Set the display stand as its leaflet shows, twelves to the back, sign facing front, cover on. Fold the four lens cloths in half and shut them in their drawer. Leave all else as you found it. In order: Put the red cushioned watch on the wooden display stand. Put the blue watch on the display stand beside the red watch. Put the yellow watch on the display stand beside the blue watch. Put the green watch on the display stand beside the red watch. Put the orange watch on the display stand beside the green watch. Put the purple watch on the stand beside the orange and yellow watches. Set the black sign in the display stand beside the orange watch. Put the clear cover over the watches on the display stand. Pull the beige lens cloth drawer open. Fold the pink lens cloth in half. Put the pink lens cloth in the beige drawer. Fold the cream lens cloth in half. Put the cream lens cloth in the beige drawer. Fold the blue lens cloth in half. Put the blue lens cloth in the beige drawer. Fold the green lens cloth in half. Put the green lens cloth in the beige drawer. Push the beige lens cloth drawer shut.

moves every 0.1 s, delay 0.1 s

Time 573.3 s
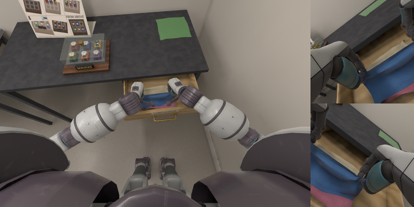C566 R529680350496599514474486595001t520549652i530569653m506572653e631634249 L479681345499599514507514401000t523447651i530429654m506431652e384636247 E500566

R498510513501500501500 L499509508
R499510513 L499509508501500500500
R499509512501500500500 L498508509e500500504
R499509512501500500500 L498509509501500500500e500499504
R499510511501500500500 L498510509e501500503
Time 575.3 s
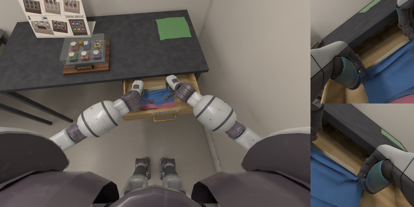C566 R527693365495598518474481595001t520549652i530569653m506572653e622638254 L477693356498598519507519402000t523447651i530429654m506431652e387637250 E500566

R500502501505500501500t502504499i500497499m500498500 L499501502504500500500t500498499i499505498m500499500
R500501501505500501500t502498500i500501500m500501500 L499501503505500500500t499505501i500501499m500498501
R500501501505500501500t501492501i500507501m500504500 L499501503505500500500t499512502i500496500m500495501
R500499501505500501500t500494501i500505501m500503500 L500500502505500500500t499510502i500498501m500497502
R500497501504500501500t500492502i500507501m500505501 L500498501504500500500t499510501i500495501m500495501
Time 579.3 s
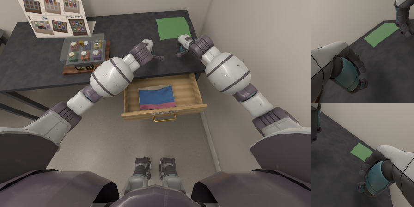C566 R542656414494596527478473594019t521538653i529578655m506577655e623624286 L491656405499596527502527404019t521461653i530422655m506423655e406631290 E500566

R518502550503501500500 L519501550504502499500e529491527
R519502551504501500500 L519502550504502499500e529490527
R519502551504502501500 L519502551e531488528
R519503550503502501500 L519503550503501500500e533487527
R519502550503501501500 L519502550504502500500e534484526
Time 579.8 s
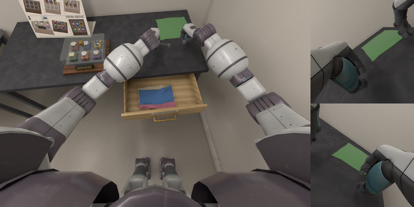C566 R551657441493595531480468593019t521538653i529578655m506577655e616619300 L501657432500595531499531405019t521461653i530422655m506423655e422626306 E500566

R519501551504501500500 L519501550504502500500e535482526
R518502549504501500500 L519502550504502499500e537480526
R516505546503501500500 L518504548504502499500e539479525
R513506539503501500500 L515505542e536479521
R509508530 L511507532e531482516
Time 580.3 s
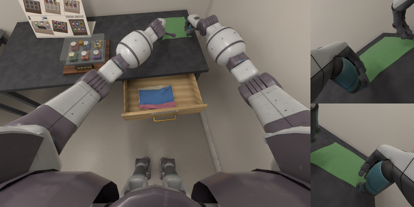C566 R560658467493593535482464592019t521538653i529578655m506577655e606609317 L510658458501593535496536407019t521461653i530422655m506423655e440616321 E500566

R506514520 L507512522e525487511
R503513516 L505512518
R503511512 L503510514
R501510507 L502511507501500500500
R501511502 L500512502
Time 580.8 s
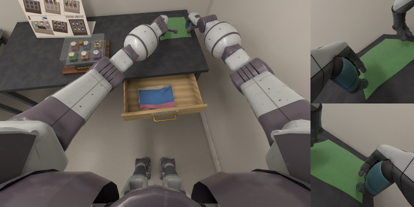C566 R563663479493593537483462591019t521538653i529578655m506577655e596603326 L513663471502593537496537407019t521461653i530422655m506423655e454607328 E500566

R499509500 L500509501
R499506500 L499507501
R500505500 L500505500
R500503500
L500503500
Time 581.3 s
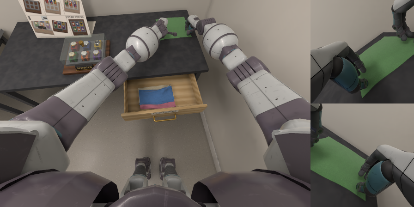C566 R563667480493593537483462591019t521539653i529578655m506577655e593603327 L513667472502593537496537407018t521461653i530422655m506423655e457607328 E500566

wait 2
Lt500502501
R501502500t501498500 L500502500
R501503495 L501502495t500503501
R502502489 L502503489
R503501484t500496501 L502502483t500505501
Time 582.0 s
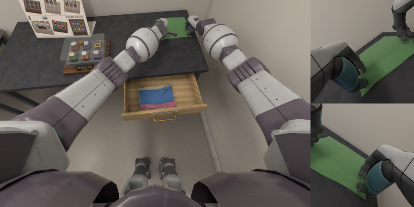C566 R563668479493593537483462591016t521541652i529578655m506577655e594604326 L514667471502593537496537407016t521459653i530422655m506423655e456608327 E500566

R504500480t500494502 L502501479t500507502
R505500477t500493502 L503501477t500509502
R504501475 L504501475t500509502e483516487
R505502473t500494501 L503502473e482516486
R505502472t499494501 L504502472t500509502e484516485
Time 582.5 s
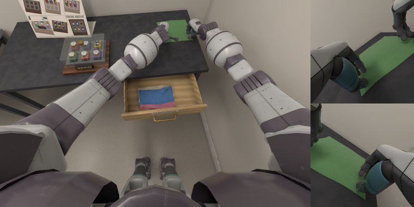C566 R565667468493592537483462591017t522540653i529578655m506577655e604611316 L515667461502593538496538407016t521459653i530422655m506423655e449616321 E500566

R505502470t499493501 L504503470e485517483
R505502469 L505503469e486516483
R505502469t499493501 L504503468t500509502
R506502469 L504503468t500509501
R505502470 L504503469t500509501
